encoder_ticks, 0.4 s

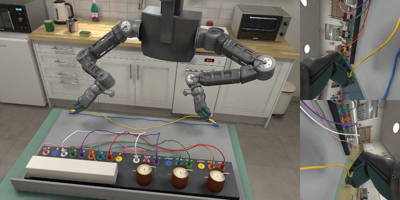R joints 30 51 -45 118 -4 -91 25, 545 -354 105, 13 -72 -68, 99 9 9, 2, tips 15 35 124, 16 59 125, 6 45 62, -11 43 55. L joints 80 63 -115 143 7 -109 65, 390 316 103, 14 72 -68, -99 8 -11, 2, tips 15 -34 124, 16 -58 126, 7 -44 64, -10 -42 56. Torso joints 493. Base. Camera 1387 269 899, -78 -21 -59, -28 96 3
2392,2625,1533,3386,2008,1013,2329,2,15,35,124,16,59,125,6,45,62,-11,43,55,2961,2766,739,3678,2132,809,2788,2,15,-34,124,16,-58,126,7,-44,64,-10,-42,56,493,0,0,2048

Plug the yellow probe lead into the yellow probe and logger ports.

2496,2436,1560,3295,1992,914,2400,0,17,43,121,17,52,123,6,46,62,-10,43,56,3033,2772,868,3621,2299,846,2882,0,16,-45,121,18,-48,123,7,-45,63,-10,-43,55,493,0,0,2048
